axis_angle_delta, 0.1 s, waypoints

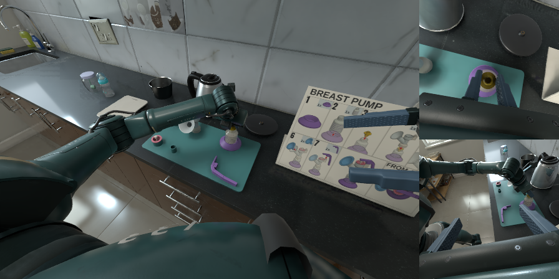R 336 -132 346, 12 88 -45, 99 -14 1, 110. L 592 98 116, 55 -7 -83, -11 -99 1, 27. Base. Head 19 46. Camera 105 26 528, 66 23 -72, 33 -95 0

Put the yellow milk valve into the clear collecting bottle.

right position: 0.3 0.2 -0.4
left position: -0.3 0.0 0.6; rotation: 0.19 -0.96 -0.20 0.2
base: 0.0 0.0 0.0
head: 0.0 -0.2
